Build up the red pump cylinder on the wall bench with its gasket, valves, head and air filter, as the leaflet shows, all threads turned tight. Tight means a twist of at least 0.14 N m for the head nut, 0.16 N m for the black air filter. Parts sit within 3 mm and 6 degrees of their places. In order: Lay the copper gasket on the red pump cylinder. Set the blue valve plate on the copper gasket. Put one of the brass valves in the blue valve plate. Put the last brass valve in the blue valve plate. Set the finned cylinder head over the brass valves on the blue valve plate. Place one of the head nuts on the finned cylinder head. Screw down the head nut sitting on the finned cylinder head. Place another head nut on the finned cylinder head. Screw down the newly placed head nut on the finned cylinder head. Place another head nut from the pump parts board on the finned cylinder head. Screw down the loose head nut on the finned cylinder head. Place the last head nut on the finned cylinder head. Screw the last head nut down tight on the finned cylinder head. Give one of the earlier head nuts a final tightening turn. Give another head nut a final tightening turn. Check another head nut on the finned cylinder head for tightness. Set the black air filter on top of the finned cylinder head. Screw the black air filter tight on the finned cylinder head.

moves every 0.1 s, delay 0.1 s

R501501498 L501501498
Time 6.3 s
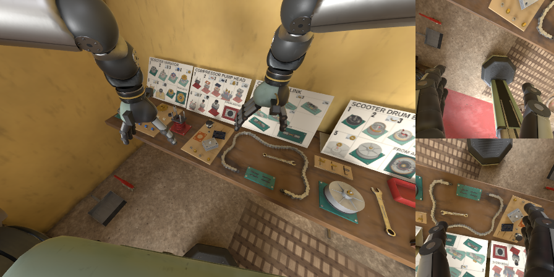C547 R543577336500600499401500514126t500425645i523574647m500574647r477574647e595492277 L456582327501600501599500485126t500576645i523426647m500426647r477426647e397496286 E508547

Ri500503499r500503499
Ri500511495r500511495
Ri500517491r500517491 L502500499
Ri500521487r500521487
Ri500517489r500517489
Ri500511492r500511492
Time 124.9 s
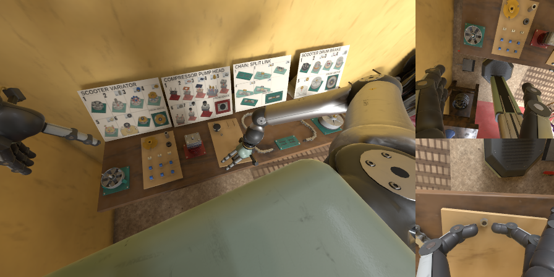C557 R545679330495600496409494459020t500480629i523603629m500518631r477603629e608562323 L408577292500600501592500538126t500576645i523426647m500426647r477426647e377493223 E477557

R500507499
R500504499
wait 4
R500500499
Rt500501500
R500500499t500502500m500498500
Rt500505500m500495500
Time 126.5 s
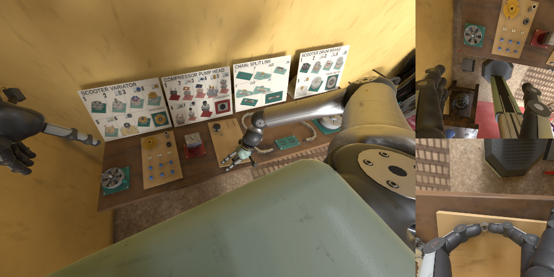C557 R545681331495600496409494459009t500485629i523603629m500512631r477603629e608563324 L408577292500600501592500538126t500576645i523426647m500426647r477426647e377493224 E477557

Ri500494505m500494496r500494505
Rt500503499i500494505m500495498r500494505
Ri500494505r500494505
R500500499r500494505
Ri500499501r500493505
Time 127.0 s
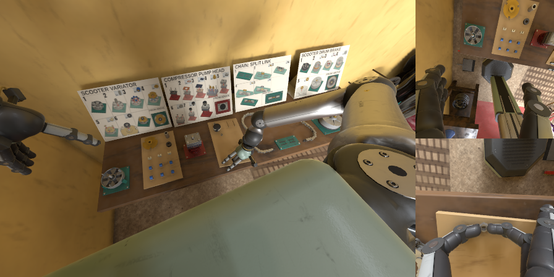C557 R545682331495600496409494459008t500485628i523593637m500511630r477594636e608564324 L408577292500600501592500538126t500576645i523426647m500426647r477426647e377493224 E477557

Rr500496503
hold
R500498499
R500493499
R500486499500499500500
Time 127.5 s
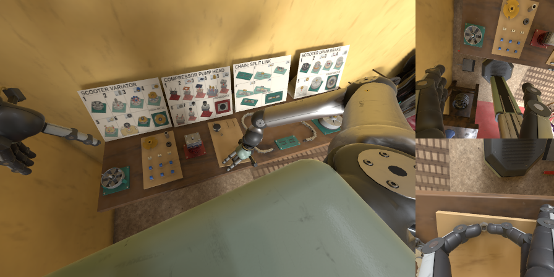C557 R545681330495600496409493459007t500485628i523593637m500511630r477592638e608563324 L408577292500600501592500538126t500576645i523426647m500426647r477426647e377493224 E477557

R498476500500496500500
R495468501500491500500t500504498i500498502m500494498r500498501
R489466502500483500500
R482469503500477499500i500497502r500497502
R474471506500472499500r500495503
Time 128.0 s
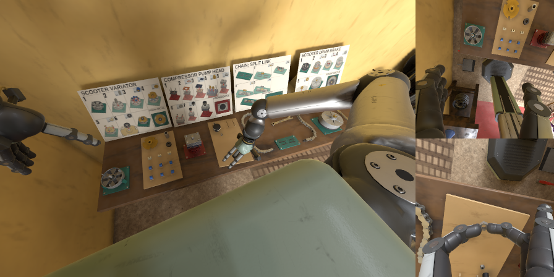C557 R542667332495600495418493442007t500486628i523590639m500510631r477589640e609559323 L408577292500600501592500538126t500576645i523426647m500426647r477426647e377493224 E477557

R467473509500470500500e468488524
R460475510500469500500e460487527
R453476512500468500500e450487529
R447477514500468500500i500501499r500498501
R444478514500469500500
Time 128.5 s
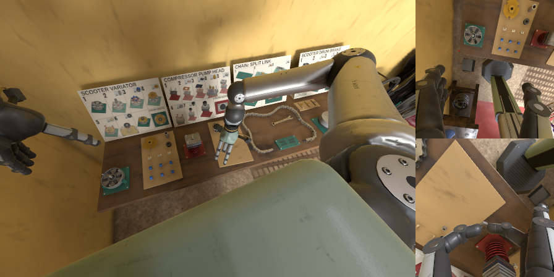C557 R518652338499600493469493405007t500486629i523587641m500510631r477584643e586551338 L408577292500600501592500538126t500576645i523426647m500426647r477426647e377493223 E477557

R441479514500468500500e433477519
R442481515500469500500e432475513
R443482515501469500500r500498501e436481507
R447484513501468500500
R454487512500468500500
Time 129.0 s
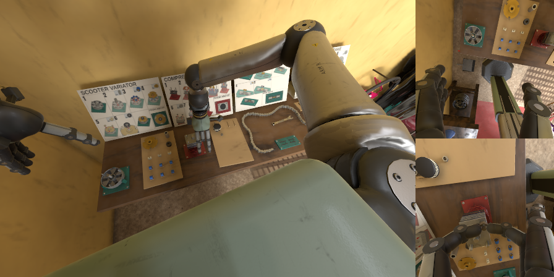C557 R490642346503600494523493403007t500486629i523584643m500510631r477582644e559541344 L408577292500600501592500538126t500576645i523426647m500426647r477426647e378493223 E477557

R463490510500469501500
R472497507500473501500
R482504504500479500500
R491513503500486500500
R497519501501492501500
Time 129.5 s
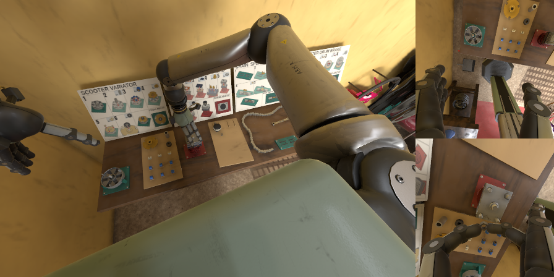C557 R473641351506600495566493425007t500486629i523584643m500510631r477581644e537538343 L408577292500600501592500538126t500576645i523426647m500426647r477426647e378493223 E477557

R500514500
hold
hold
hold
hold
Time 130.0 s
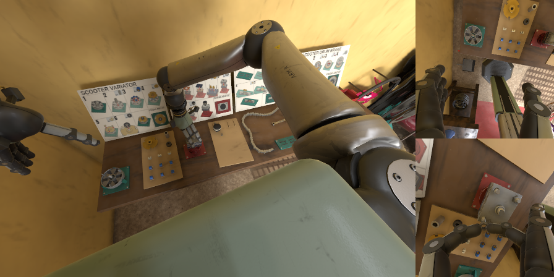C557 R473646351505600496569494428007t500486629i523584643m500510631r477581644e535541343 L408577292500600501592499538126t500576645i523426647m500426647r477426647e377493223 E477557

hold
hold
R502499499
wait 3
R501501499500500499500
R501502499501500498500
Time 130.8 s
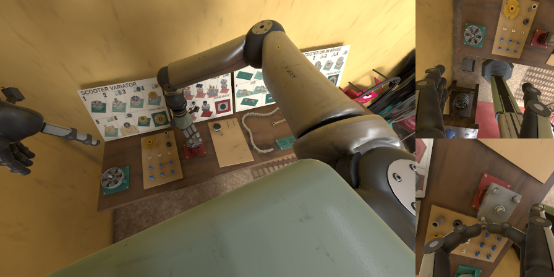C557 R473646351505600496569494428007t500486629i523584643m500510631r477581644e535541343 L408577292500600501592499538126t500576645i523426647m500426647r477426647e377493223 E477557

R501503499501500498500
R501504499
R501504499
R502503499
R502502499
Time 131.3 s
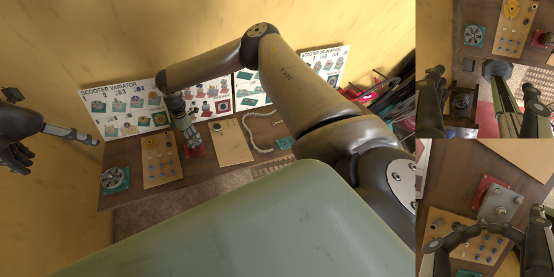C557 R473648351507600497569493428007t500486629i523584643m500510631r477581644e533542342 L408577292500600501592499538126t500576645i523426647m500426647r477426647e378493223 E477557

R502502500
R501503500
R501503499
R501503499
hold
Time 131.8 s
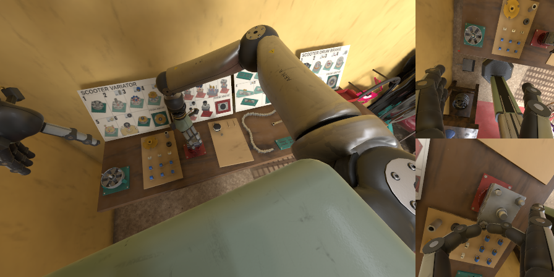C557 R473650351507600497569493428007t500486629i523584643m500510631r477581644e532543342 L408577292500600501592499538126t500576645i523426647m500426647r477426647e378493223 E477557

R501501499
R502501499
R501499499
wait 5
R502499499500501500500
R501499499499508499500t500506497i500505497m500492495
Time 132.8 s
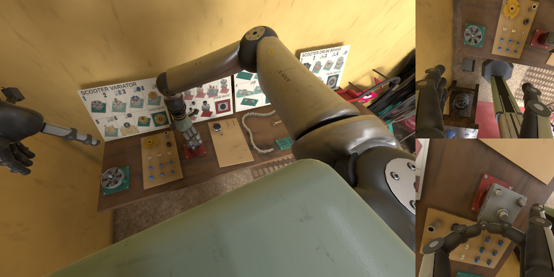C557 R473650351507600497569493428007t500486629i523584643m500510631r477581644e532543342 L408577292500600501592499538126t500576645i523426647m500426647r477426647e378493223 E477557

R501499499499518499500r500499500
R501499499499528500500t500507497m500491495
R501499499499536499500r500499500e502504502
R501500498500543498500r500498501e499501500
R500500498501549496500m500490494r500497501
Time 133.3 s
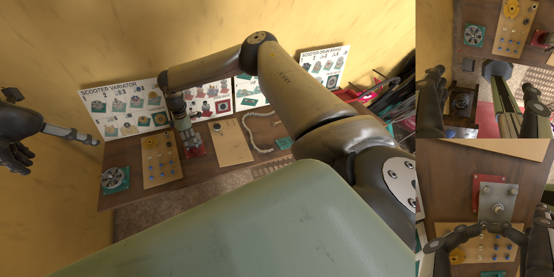C557 R472650351507599492536490407007t500486629i523588641m500510631r477580644e533546343 L408577292500600501592499538126t500576645i523426647m500426647r477426647e377493223 E477557

R500500498502551495500e496505500
R500500499502552495500e495500499
R500500499503553494500e494500500
R500500499504553494500e494499499
R500500499504553494500
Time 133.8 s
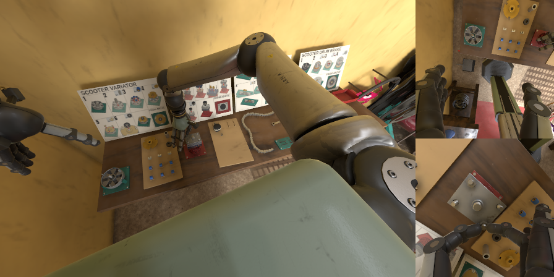C557 R472650351507599489444495417007t500486629i523589640m500510631r477577645e532546343 L408577292500600501592500538126t500576645i523426647m500426647r477426647e377493223 E477557

R501500500504550495500t500505497m500493496e497501499
R501500500503538496500t500502499m500498499
R501499499501519498500t500500499m500500501
R501499499499487502500t500499500m500501501e497496498
R501499499497459505500t500499500m500502500
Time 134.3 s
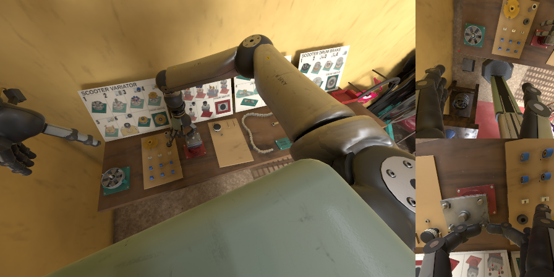C557 R472651351508599489403505477007t500485630i523589640m500510631r477577645e531548342 L408578292500600501592499538126t500576645i523426647m500426647r477426647e377493223 E477557

R502499498496447506500t500498500m500502500
R502499498496445506500t500496500m500504500e492484496
R501499499496445506500t500496500i500502499m500505500r500503499
R501498499496444506500
R502498499496445506500t500500499i500506495r500512494
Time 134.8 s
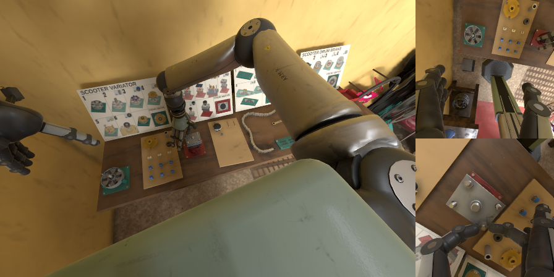C557 R472650351508599489459493409014t500482630i523589640m500514631r477578645e529538341 L408576292500600501592499538126t500576645i523426647m500426647r477426647e378493223 E477557

R503500500496445505500t500504499i500514489m500497499r500523485e496499499
R502500500496445505500t500502499m500499499e500504501
R502500500496448506500t500504499i500510492m500496498r500512491
R502500500497461504500t500501500i500505496m500499500r500505495e499502500
R501499499498478502500t500504501m500497501
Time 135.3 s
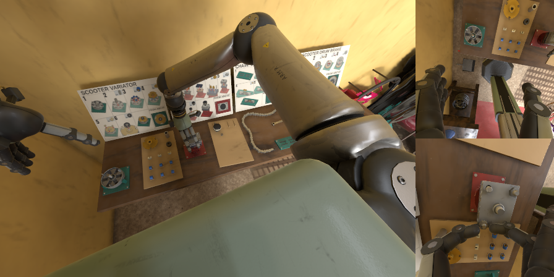C557 R473650351508599489556487418013t500483628i523601631m500514630r477600631e528536340 L408577292500600501592500538126t500576645i523426647m500426647r477426647e378493223 E477557

R501500499501511499500t500499500m500500501
R501499499503540496500t500502499i500499500m500496498r500499501
R502500499504554495500t500501500i500501499m500498500r500501500
R501500499505556494500t500501500m500499500
R501500499504556494500t500503499i500502498m500497499r500498502e499511500
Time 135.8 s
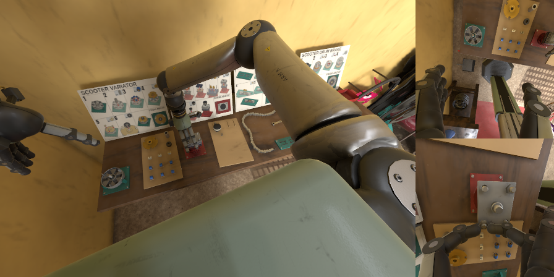C557 R472650351507599489529488405008t500485629i523599632m500511630r477602629e530541342 L408577292500600501592499538126t500576645i523426647m500426647r477426647e378493223 E477557

R500500499504555494500t500505497i500498501m500494497r500495505
R500500499505555494500t500505497i500495504m500493496r500493506
R501500499505555495500t500505497i500495504m500494497r500494505e501505500
R501500499504555495500t500506497i500496503m500493497r500492506
R501500499504553495500t500504498m500495498r500496503e499504501
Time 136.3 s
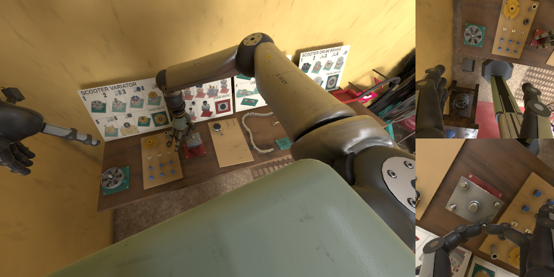C557 R472650351508599490432498427005t500486629i523593637m500508629r477596635e532546342 L408577292500600501592499538126t500576645i523426647m500426647r477426647e378493223 E477557

R501500499503541496500t500501499i500501499m500498499r500502499e497500499
R501500500502520498500t500500499i500503498m500501500r500506495e495494499
R501499499499488501500t500499500
R501499499497460504500t500499500m500502501
R501499498496447506500t500498500m500502500r500500501
